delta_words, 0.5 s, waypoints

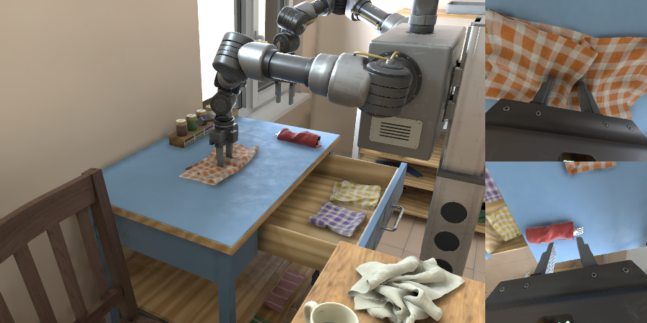R 152 462 1507, 0 100 0, -87 0 50, 40. L -65 612 1305, -1 100 0, 50 0 87, 45. Base. Camera 1385, 0 43 90, 100 1 0

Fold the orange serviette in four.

R right 0 L right 1 down 1 near 1 tipaway 0 open 6 B500500500
